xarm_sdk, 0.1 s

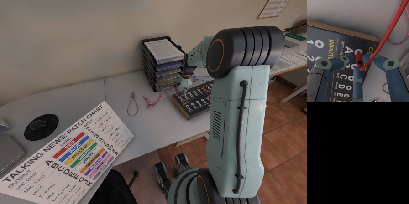R 472 -184 844, 0 0 -100, 98 -19 0, 19, tips 0 -17 147, 16 9 147, -15 9 147. Base. Camera 54 184 1394, 58 -21 -79, -34 -94 0
arm.set_servo_cartesian([472.1, -183.7, 844.1, -179.8, -0.1, 79.3])
arm.set_gripper_position(114)
arm.move_thumb(0.0, -17.0, 146.8)
arm.move_index(15.5, 9.0, 146.6)
arm.move_middle(-15.5, 8.7, 147.1)
base.move(0.0, 0.0, 0.0)

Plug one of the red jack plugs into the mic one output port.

arm.set_servo_cartesian([473.4, -179.9, 847.1, -179.3, -0.2, 79.3])
arm.set_gripper_position(65)
arm.move_thumb(0.0, -12.0, 146.8)
arm.move_index(11.5, 6.0, 146.6)
arm.move_middle(-10.5, 5.7, 147.0)
